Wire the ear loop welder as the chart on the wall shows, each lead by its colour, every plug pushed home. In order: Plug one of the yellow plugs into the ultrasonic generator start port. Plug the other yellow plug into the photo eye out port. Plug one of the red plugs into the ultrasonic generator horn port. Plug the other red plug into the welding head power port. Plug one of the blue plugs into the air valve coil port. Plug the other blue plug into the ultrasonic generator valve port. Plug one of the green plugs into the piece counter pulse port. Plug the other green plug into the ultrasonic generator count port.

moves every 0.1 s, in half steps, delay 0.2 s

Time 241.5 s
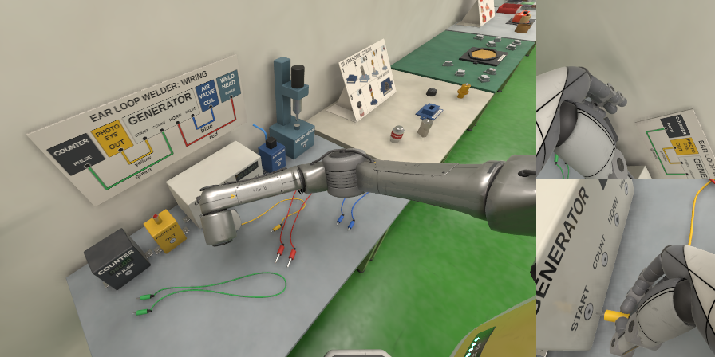C546 R441673361432568526566541563000t518540622i519562624m507549568r489547560e540610352 L406564256511514598590456496104t509510633i525388635m506387635r489387631e440618161

R494498509t504508497i501492496e486486496
R498496508t504508497e488488497
Rt504509497i501491496e492492498
Rt504511496i502490495
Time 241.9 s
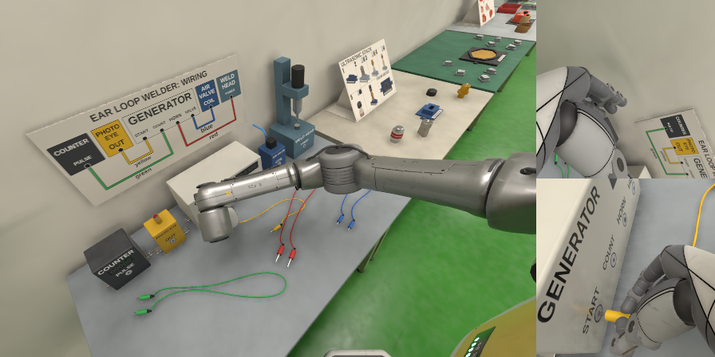C546 R439672364432569526566541563000t518540622i519562624m507549568r489547560e537606352 L406564256511514598590456496104t509510633i525388635m506387635r489387631e440618161

Rt504512495i502488494
Rt504514495i502487494
Rt505518492i504483491
Rt505522490i504480488
R499498502t505522489i505479487
R499498504t505523489
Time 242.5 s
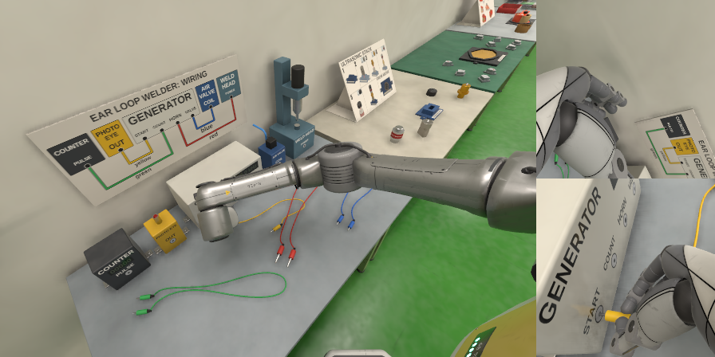C546 R439672364432569526566541563000t518540623i519561624m507549568r489547560e537606352 L406564256511514598590456496104t509510633i525388635m506387635r489387631e440618161

R497498505e488490497
R496498509e486482498
R493498511e485484496
R493496511e485486494
